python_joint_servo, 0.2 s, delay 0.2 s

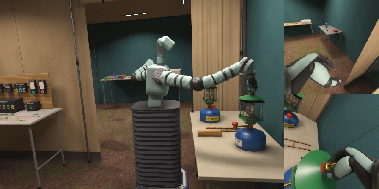R joints 68 53 -15 53 113 -108 -8, 621 -374 360, 0 1 -100, 69 72 0, 21, tips 12 22 105, 18 56 106, 4 53 106. L joints -67 23 92 115 123 -86 74, -2 621 388, 65 -19 -74, -8 -98 19, 30, tips 13 -18 104, 18 -61 105, 3 -60 105. Torso joints 263. Base. Camera 198 -1804 638, -18 97 -18, 98 17 -7
right.servo_j([1.189, 0.933, -0.269, 0.921, 1.978, -1.886, -0.138])
right.gripper.move(0.021)
right.move_thumb(0.012, 0.022, 0.105)
right.move_index(0.018, 0.056, 0.106)
right.move_middle(0.004, 0.053, 0.106)
left.servo_j([-1.162, 0.408, 1.612, 2.012, 2.154, -1.497, 1.289])
left.gripper.move(0.030)
left.move_thumb(0.013, -0.018, 0.104)
left.move_index(0.018, -0.061, 0.105)
left.move_middle(0.003, -0.060, 0.105)
torso.move(0.263)
base.move(0.000, 0.000, 0.000)

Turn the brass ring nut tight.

right.servo_j([1.145, 0.961, -0.276, 1.018, 1.930, -1.823, -0.024])
right.gripper.move(0.004)
right.move_thumb(0.013, 0.035, 0.102)
right.move_index(0.017, 0.049, 0.104)
right.move_middle(0.004, 0.051, 0.104)
left.move_index(0.018, -0.060, 0.105)
left.move_middle(0.003, -0.061, 0.105)
